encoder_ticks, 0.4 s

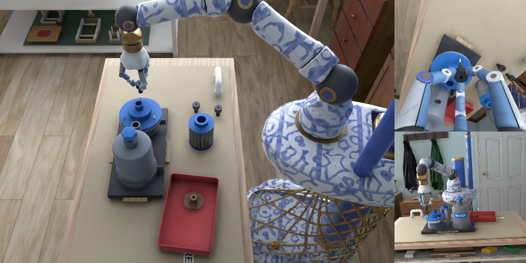R joints 26 62 57 58 -49 80 -172, 663 -16 998, 0 0 -100, -97 -23 0, 22, tips 0 -18 146, 17 9 146, -17 10 145. Torso joints 581. Base. Camera 268 817 1874, 14 -60 -78, -97 -23 0
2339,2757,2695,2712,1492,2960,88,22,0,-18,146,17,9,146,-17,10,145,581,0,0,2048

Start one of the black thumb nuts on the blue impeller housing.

2324,2786,2677,2700,1481,2943,87,7,0,-4,139,0,-1,136,1,1,136,581,0,0,2048
